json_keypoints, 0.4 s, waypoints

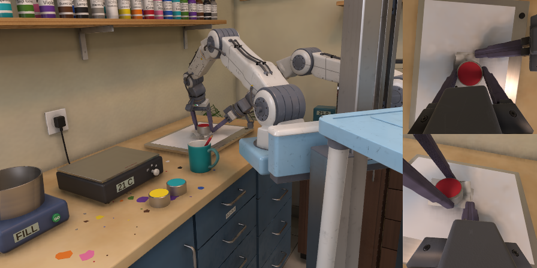R 912 208 37, 48 62 -62, 79 -61 0, 0. L 891 259 60, 30 -20 -93, -56 -83 0, 58. Camera -524 551 450, 94 -19 -28, -21 -98 -5
{"right": {"points": [853.9, 133.8, 111.4, 903.7, 214.6, 37.3, 919.5, 202.4, 37.2]}, "left": {"points": [854.9, 282.6, 172.1, 868.7, 226.5, 59.8, 912.4, 291.7, 60.0]}}

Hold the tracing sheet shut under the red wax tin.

{"right": {"points": [853.2, 133.0, 106.5, 902.3, 213.2, 31.3, 918.5, 200.6, 31.3]}, "left": {"points": [874.8, 292.6, 166.9, 890.9, 240.0, 54.7, 929.8, 298.2, 54.8]}}
